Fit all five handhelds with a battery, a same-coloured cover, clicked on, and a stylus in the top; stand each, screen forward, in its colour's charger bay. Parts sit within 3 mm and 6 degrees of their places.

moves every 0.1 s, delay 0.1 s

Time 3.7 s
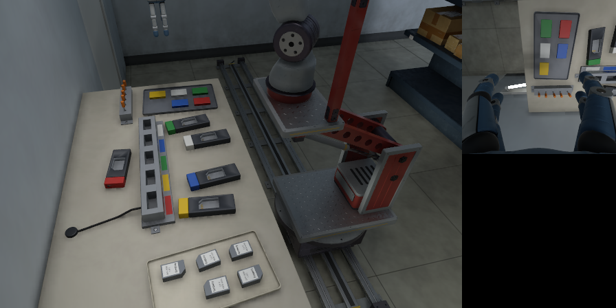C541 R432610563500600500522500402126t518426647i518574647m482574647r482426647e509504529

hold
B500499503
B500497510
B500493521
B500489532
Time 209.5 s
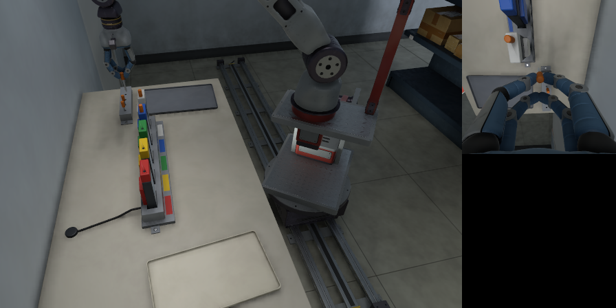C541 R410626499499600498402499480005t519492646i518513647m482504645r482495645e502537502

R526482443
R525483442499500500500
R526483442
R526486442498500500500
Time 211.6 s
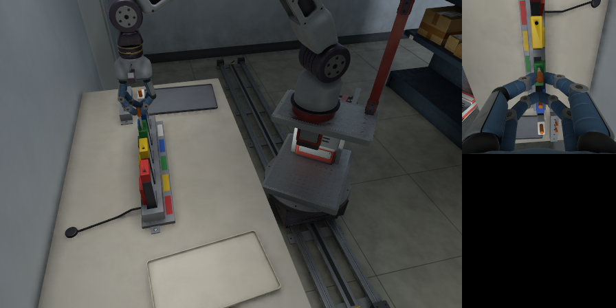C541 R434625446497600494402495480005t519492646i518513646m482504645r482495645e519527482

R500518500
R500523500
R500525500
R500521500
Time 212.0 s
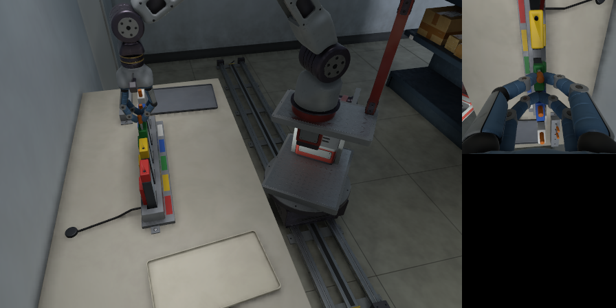C541 R434632446497600494402495480005t519492646i518513646m482504645r482495645e517529482

R500515501
hold
R500504500
hold
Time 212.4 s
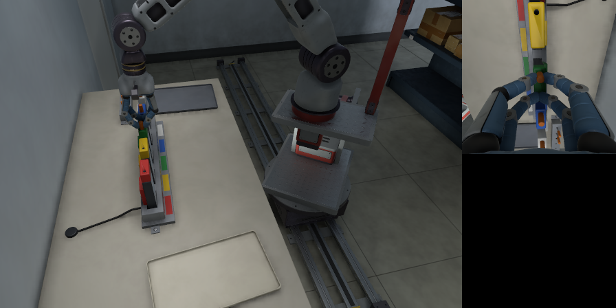C541 R434636446497600494402495480006t519491646i518513647m482505645r482495645e515530481

hold
R500502500t500514493i500479490m500483490r500518490
R500501500t500501500i500499500m500499500r500501500
R500500500t500499500i500501500m500501500r500499500
hold
Rt500500499m500500499r500500499
Rt500499499i500500499m500500499r500500499
Rt500495500i500504500m500504500r500496500
R500499500t500491500i500508500m500510501r500490501
R500492500m500510501r500490501
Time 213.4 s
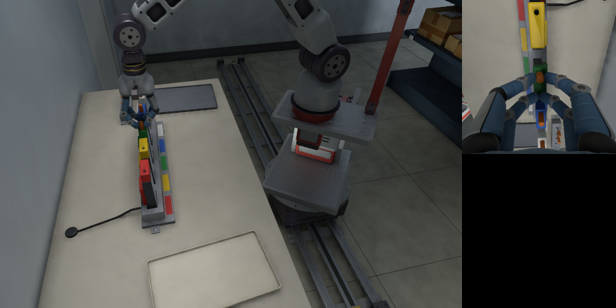C541 R434636446497600494402496480012t519488646i518516647m482508645r482492645e515530481

R499482501t500496500i500503500m500508501r500492501
R497469506i500499499
R493462515i500497500
R484472534501500500500
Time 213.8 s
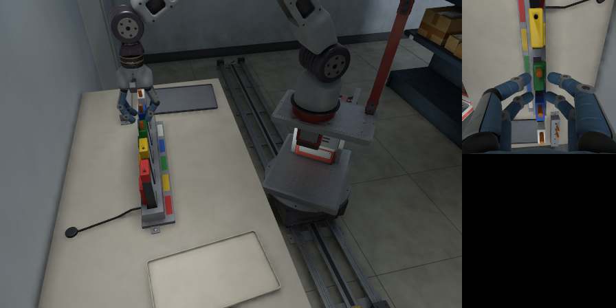C541 R434629447497600494402495480025t519481646i518522647m482518646r482482647e517528482

R476493550m500501500
R472507559501500499500
R472511559501500499500
R472513559
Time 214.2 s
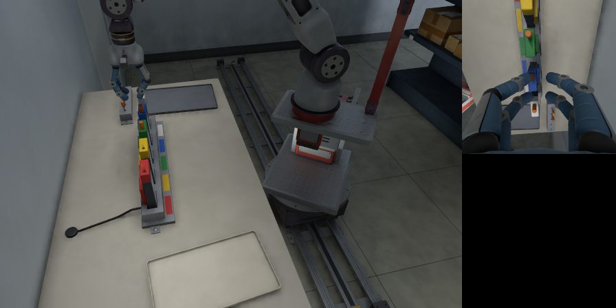C541 R423624468497600495402496480023t519481646i518519647m482519646r482481647e511530492

R472514559502500499500
R471514559
R472515558
R472514558502500500500
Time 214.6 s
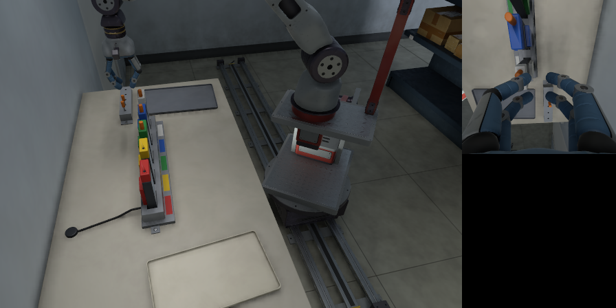C541 R413629490499600497402498479023t519481646i518519647m482519646r482481647e503536499

R472516558
R473521556
R474527554501500500500
R478537544
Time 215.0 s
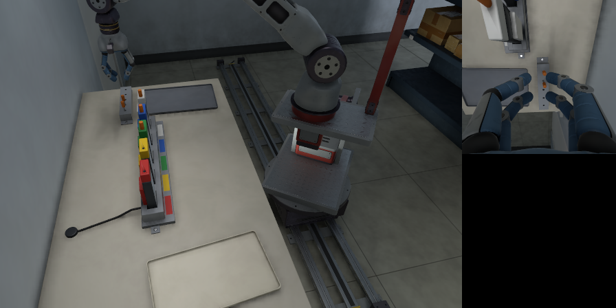C541 R401636515499600498402499479023t519481646i518519647m482519646r482481647e493547510

R483542534501500500500
R491538520
R496529509501500500500
R499518502
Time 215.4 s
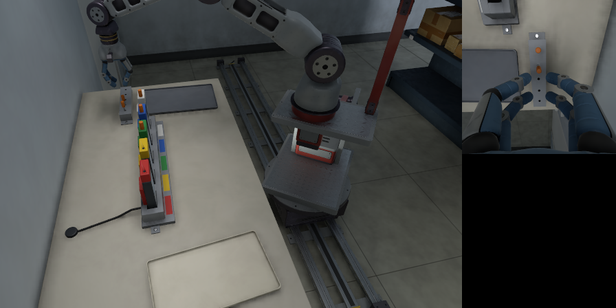C541 R394652529500600499402500479023t519481646i518519647m482519646r482481647e484561517

R499511500
hold
R500501500
hold
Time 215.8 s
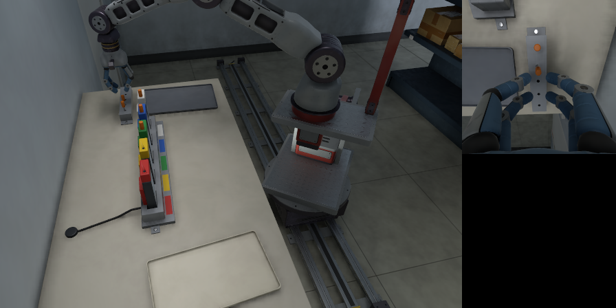C541 R393657530500600499402500479023t519481646i518519647m482519646r482481647e482564518

hold
R501506499
R501512499
R500516500500501500500
R500517500
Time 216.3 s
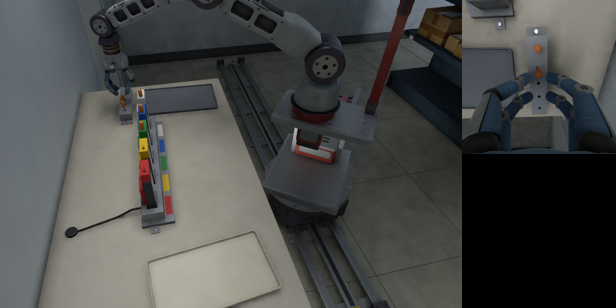C541 R393660530500600499402500479023t519481646i518519647m482519646r482481647e482564518

R501515500
R500509500
R500504500
hold
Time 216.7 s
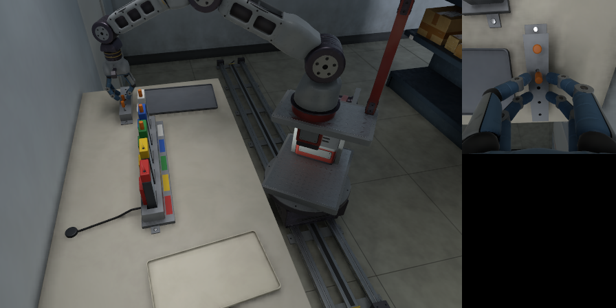C541 R393665530500600499402500480023t519481646i518519647m482519646r482481647e481567518

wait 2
R500499500t500503500i500496500m500497500r500504500
R500498500t500505500i500495500m500495500r500505500
Ri500494500r500506500
Rt500505500i500494500m500495500r500506500
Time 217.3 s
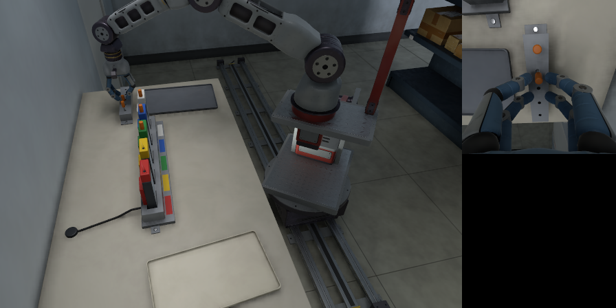C541 R394665530500600499402500480017t519483646i518517647m482517646r482484647e481567518

Rt500505500i500494500m500495500r500506500
Rt500505500i500494500m500495500r500506500
Rt500499500i500499499m500495500r500506500
R500499500m500495500r500505500
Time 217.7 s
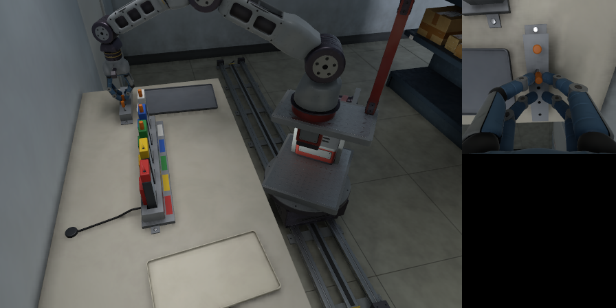C541 R394665530500600499402500480009t519488647i518512648m482511647r482491647e481567518

R500493500m500495500
R500482500t500507498i500492497m500494497r500507497
R500465500t500517493i500477490m500480489r500521488
R501452498t500525487i500466480m500469479r500533477
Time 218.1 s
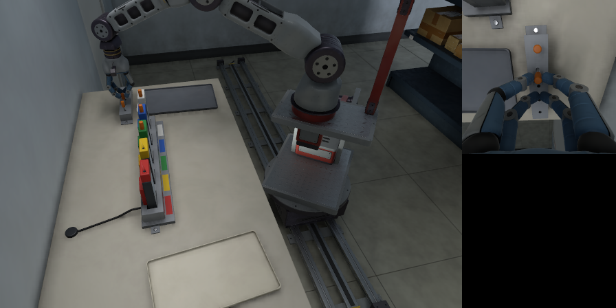C541 R394660530500600499402500480008t519487647i518511646m482507646r482495647e483563517

R506446487t500526485i500463476m500466476r500535474
R511449473501500500500t500526485i500463476
R517459459m500467477
R521470449500500500500
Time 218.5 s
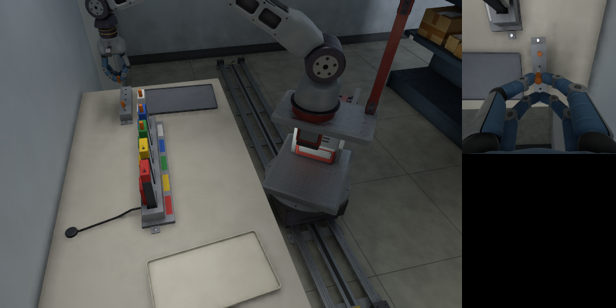C541 R396641524499600500402499480005t519489646i518510646m482506645r482496646e488555514

R524478443
R525482441500500501500
R525484441
R525484441
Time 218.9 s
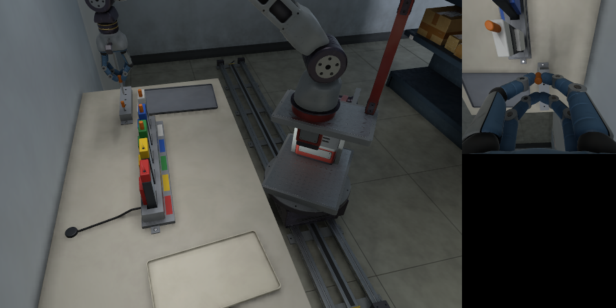C541 R405630502498600500402499480005t519489646i518510646m482506645r482496646e498541503

R524484441500499500500
R524484441
R525484441500500501500
R525484441
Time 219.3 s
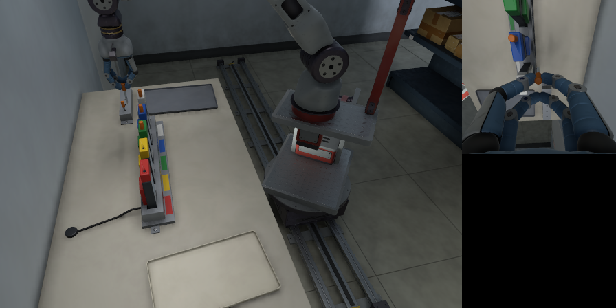C541 R416623477498600501402498479005t519489646i518510646m482506645r482496646e507534492

R525483441
R524485441500500500500
R524486441
R524489442
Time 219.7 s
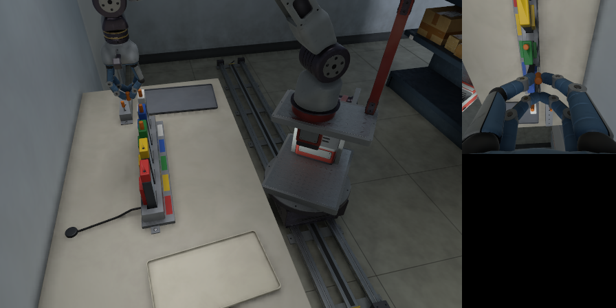C541 R427616452496600501402497480005t519489646i518510646m482506645r482496646e515529483

R523496444
R521505449
R514515465500500500500
R508519482
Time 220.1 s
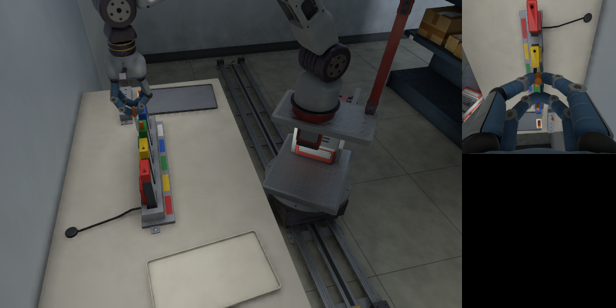C541 R437615429496600502402497480005t519489646i518510646m482506645r482496646e519530473

R502516494
R501509498
hold
hold
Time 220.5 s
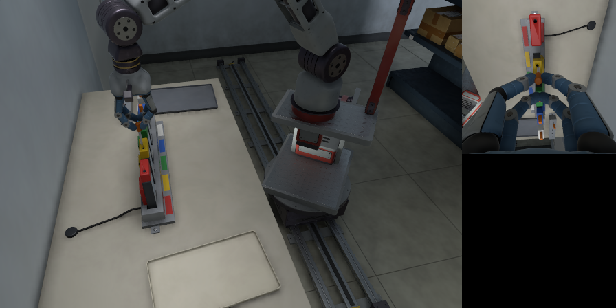C541 R439621424496600502402497480005t519489646i518510646m482506645r482496646e519531470

hold
R500503500
R499505500499500499500
R499506500499500498500
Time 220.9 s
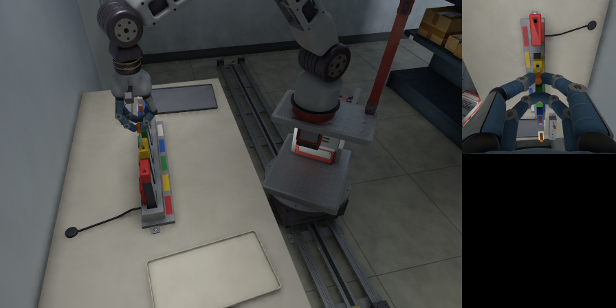C541 R439622424496600501402497480005t519489646i518510646m482506645r482496646e519531470

R500506501
R501507500
R500509500
R500513500
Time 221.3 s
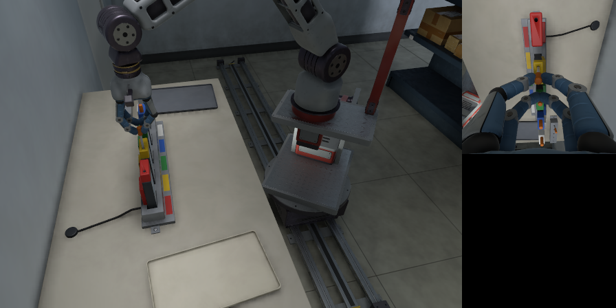C541 R439624424498600501402498480005t519489646i518510646m482506645r482496646e518532470

R500518500
R500523500
R500525500
R500521500
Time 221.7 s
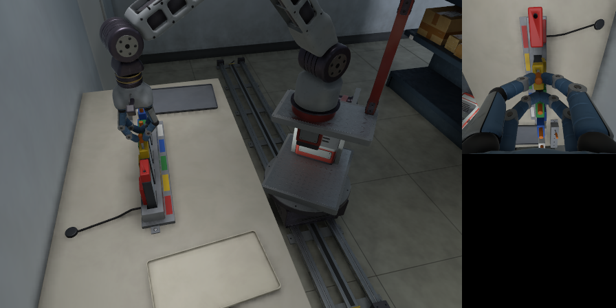C541 R439631424498600500402498480005t519489646i518510646m482506645r482496646e516533469

R500516500
hold
R500505500
hold
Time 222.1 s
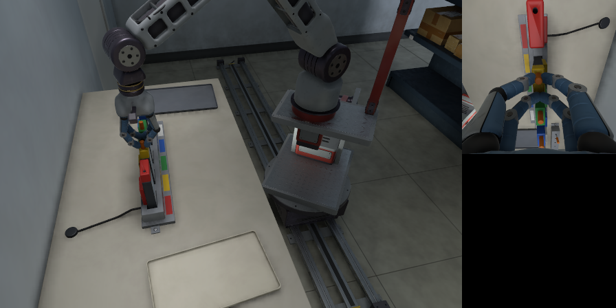C541 R439635424498600500402498480005t519489646i518510646m482506645r482496646e515535468

hold
R500502500t500519490i500471483m500474484r500527483
R500501500t500507498i500489496m500490496r500510496
R499501500t500499500i500500501m500500501r500500501
Ri500501500m500501500r500499500
Rt500500499
Rt500500499i500500499m500500498
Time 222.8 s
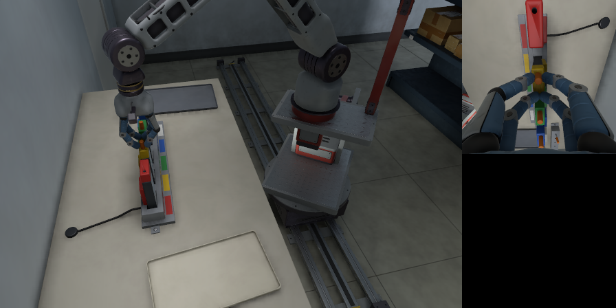C541 R439635424498600500402498480009t519487646i518512647m482508646r482494647e515535468

R500500500t500498499i500502499m500502499r500498499
R500498500t500493500i500506499m500508500r500492499
R500491500t500491501i500508500m500509501r500488500
R499482503t500494501i500505501m500508501
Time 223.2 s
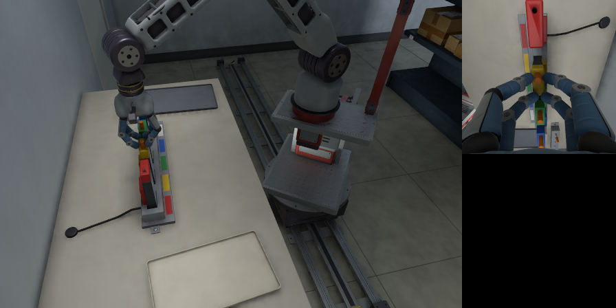C541 R439635424498600501402498480017t519482646i518516646m482512645r482490646e515535468

R493478518t500499501m500505501
R485480535t500502500
R477488551
R473497560r500499500
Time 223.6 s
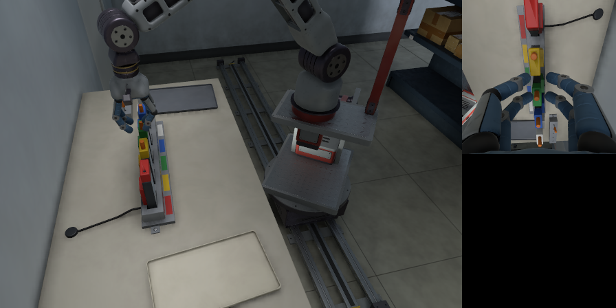C541 R434627433498600501402498480024t519480647i518519647m482518646r482482646e516532473

R471503565500500499500t500501500
R472505565
R472505564
R472504564
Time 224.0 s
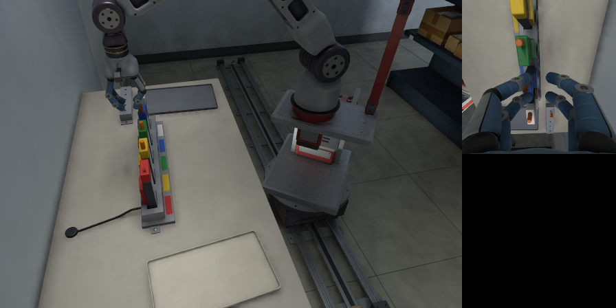C541 R422628460499600500402499480022t519481646i518519647m482518647r482481646e510533484

R472505564500500500500
R472505564
R471505564500500500500
R472507564
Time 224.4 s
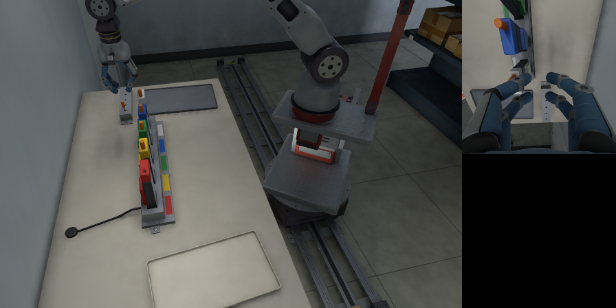C541 R410630487499600500402499480022t519481646i518519647m482518647r482481646e502538495

R473516561500500500500
R475526557
R479540546
R485548534
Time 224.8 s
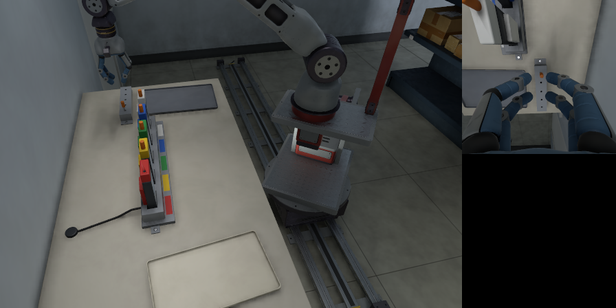C541 R399638512500600499402499480022t519481646i518519647m482518647r482481646e492548507

R491546518
R496535508
R499521501500500500500
R500511500
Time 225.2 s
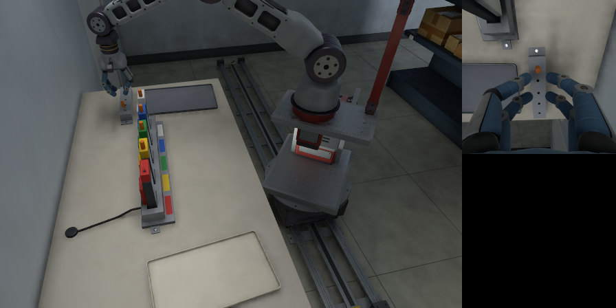C541 R396655519500600499402499480022t519481646i518519647m482518647r482481646e485559512

R500505500
hold
hold
hold
R501505499
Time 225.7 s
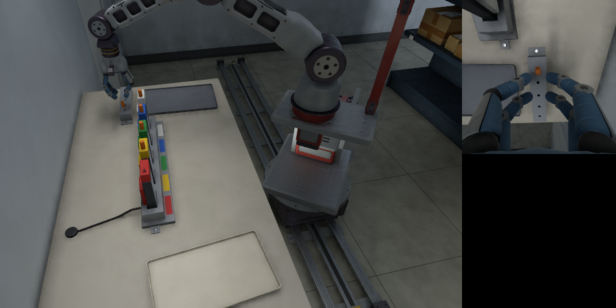C541 R396657519500600499402500480022t519481646i518519647m482518647r482481646e484560512

R501511499
R501516499501500500500
R500517500
R500514499
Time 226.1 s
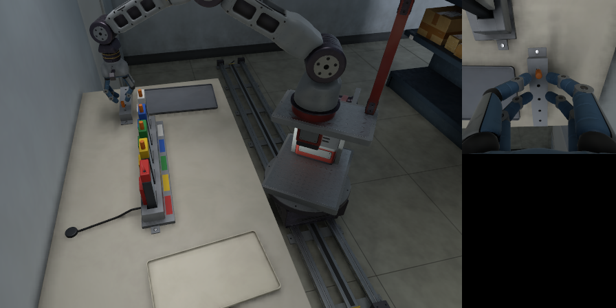C541 R396662519500600500402500479022t519481646i518519647m482518647r482481646e483561512

R501509500
R500504500
hold
hold
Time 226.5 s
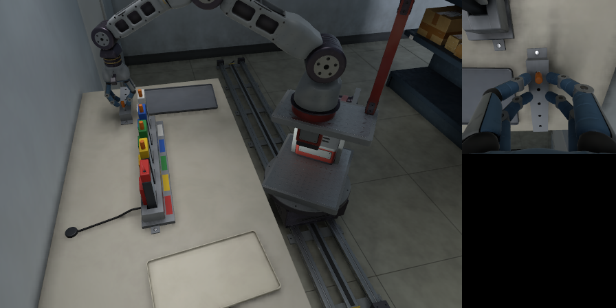C541 R396665519500600500402500480022t519481646i518519647m482518647r482481646e482563512

hold
Rt500503500i500496500m500497500r500503500
R500499500t500505500i500494500m500495500r500504500
Rm500495500r500504500
Rt500505500i500494500m500495500r500504500
Rt500505500i500494500m500495500r500504500
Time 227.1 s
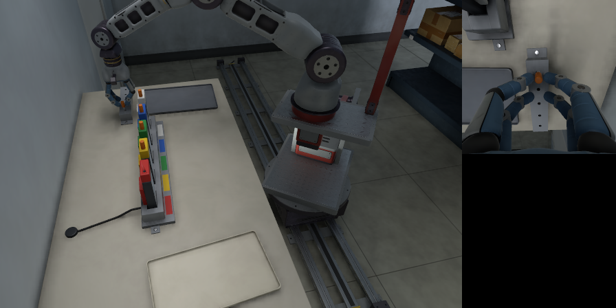C541 R396665519500600500402500480014t519485646i518515647m482515647r482484646e482563512

Rt500505500i500494500m500495500r500504500
Rt500499500i500499499m500495500r500505500
R500499500m500495500r500505500
R500491500m500495500r500505500
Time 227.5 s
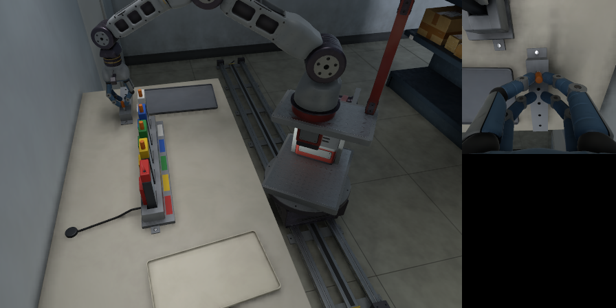C541 R396665519500600500402500480009t519487647i518512648m482509647r482489646e482563512

R500480500r500505500
R500461500t500502499i500498499m500498499r500501499
R502447497t500512495i500484493m500485492r500514493
R508443483t500521489i500471484m500472482r500527483
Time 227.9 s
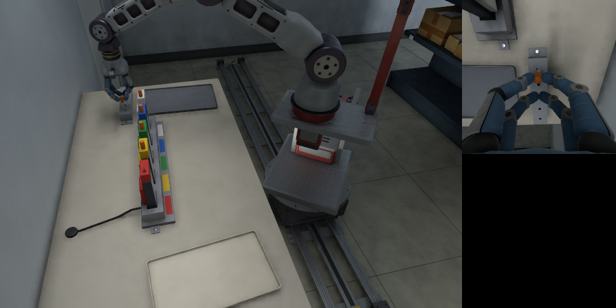C541 R396657519500600500402500480010t519486647i518512647m482506647r482492647e484559512

R514451465499500500500t500526485i500464477m500465475r500535476
R520463450t500525486r500534477
R523473442r500533477
R525480438499500500500
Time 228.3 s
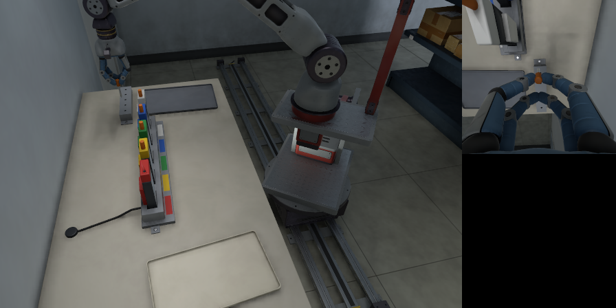C541 R401636506499600499402499480005t519489645i518510646m482504645r482494645e493547506

R525483438
R525485437499500500500
R525485436499500500500
R526484437
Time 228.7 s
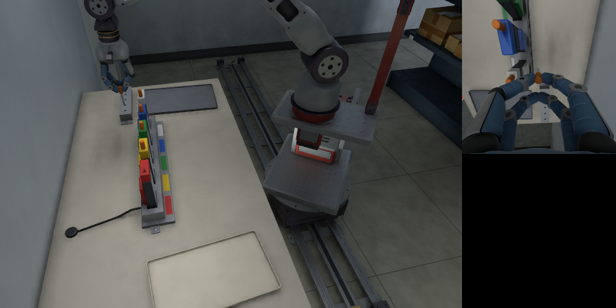C541 R412628480498600499402498480005t519489645i518510646m482504645r482494645e503537494

R526485438498500500500
R525484437
R525485437
R525484437499500500500
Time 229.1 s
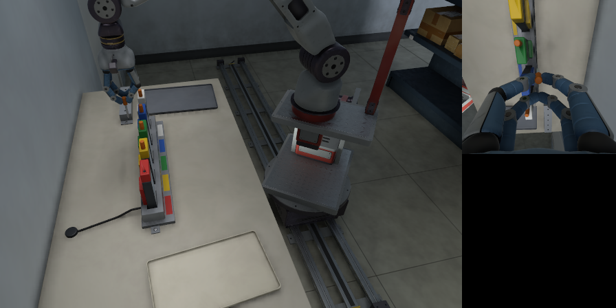C541 R423621454498600497402497480005t519489645i518510646m482504645r482494645e511532484

R525485437
R525486437499500500500
R525488437498500501500
R525495439
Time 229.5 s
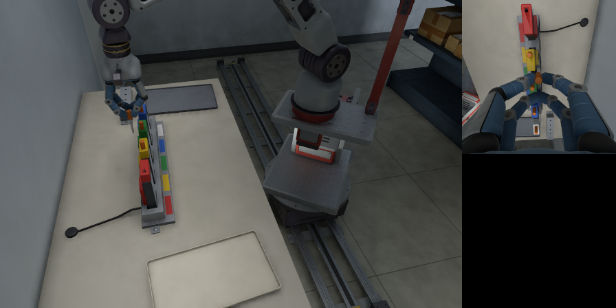C541 R434615427498600496402497480005t519489645i518510646m482504645r482494645e517531473

R523504443
R516515459
R508519478
R503517492
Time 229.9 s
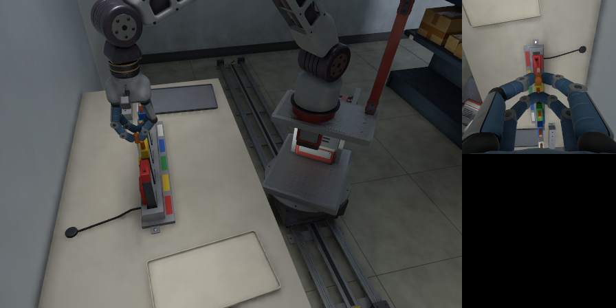C541 R443616404497600495402496480005t519489645i518510646m482504645r482494645e520534463

R501511497
R500504500
hold
hold
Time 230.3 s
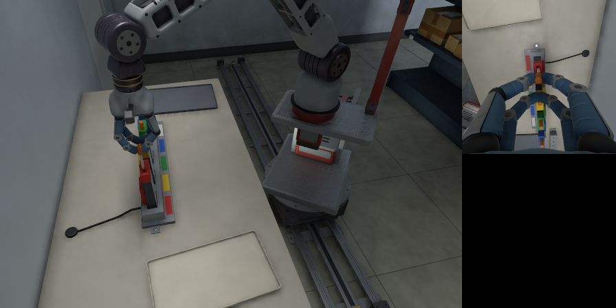C541 R444621402497600495402496480005t519489645i518510646m482504645r482494645e519535461

hold
R499502500500500499500
R499504500500500498500
R499506500500500498500
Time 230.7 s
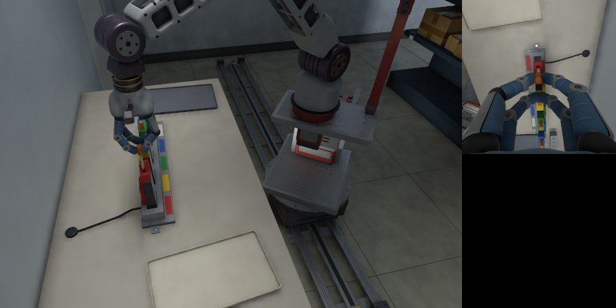C541 R444622402498600495402497480005t519489645i518510646m482504645r482494645e519536461

R500506500
R500508500501500499500
R500509500
R500512500
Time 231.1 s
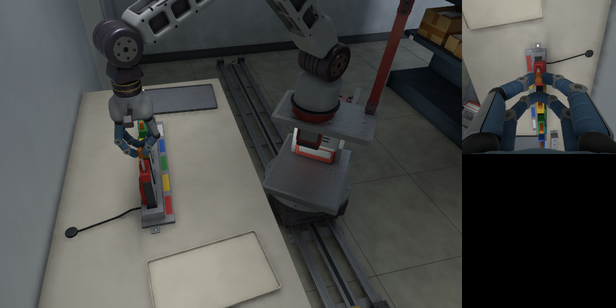C541 R444625402500600496402499480005t519489645i518510646m482504645r482494645e517537461

R500517500
R500523500
R500526500500500500500
R500522500
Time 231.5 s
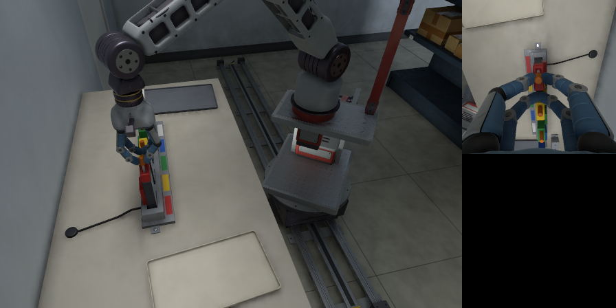C541 R444631402500600495402499480005t519489645i518510646m482504645r482494645e516538460

R500516500
R500509501
hold
hold
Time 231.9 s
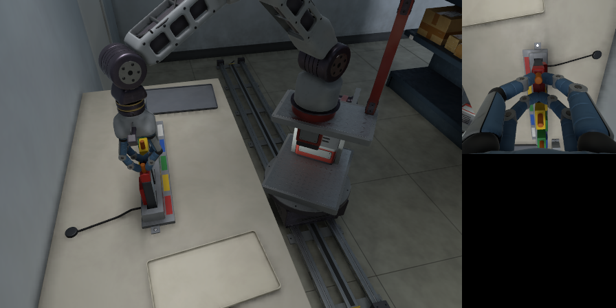C541 R444636402500600495402499480005t519489645i518510646m482504645r482494645e515540459

hold
R500502500t500512495i500480491m500482490r500518491
R500500500t500501500i500499500m500499500r500501500
Rt500499500i500501500m500501500r500499500
hold
Rt500500499i500500499m500500499r500500499
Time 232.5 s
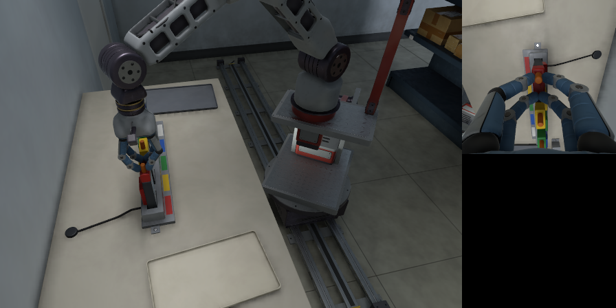C541 R444636402500600495402499480009t519487646i518512646m482506646r482492646e515540459

Rt500499499m500500499r500500499
Rt500495500i500504500m500504500r500496500
R500499500t500489500i500509500m500512500r500489500
R500493500t500487501i500513501m500517501r500485501
R501484501t500488501i500513501m500518501r500484501
